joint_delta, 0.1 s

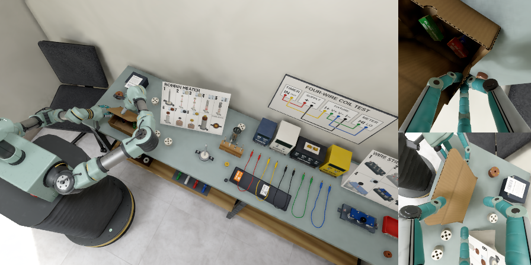R joints 109 39 -112 91 141 -70 71, 553 -138 231, 5 43 -90, 99 -16 -2, 79, tips 0 -48 147, 42 24 147, -41 24 146. L joints 44 17 -59 123 54 -120 74, 521 8 118, 70 -20 -68, -53 50 -69, 0, tips 0 5 146, 10 -6 147, -6 -4 146. Torso joints 372. Base. Camera 7 -792 1442, 43 16 -89, 44 -90 5

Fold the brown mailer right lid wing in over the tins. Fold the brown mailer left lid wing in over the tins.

R433407505328563488525501t500500500i500500500m500500500 L500501500500499502499501t500489493i483511489m514509490 B500500500
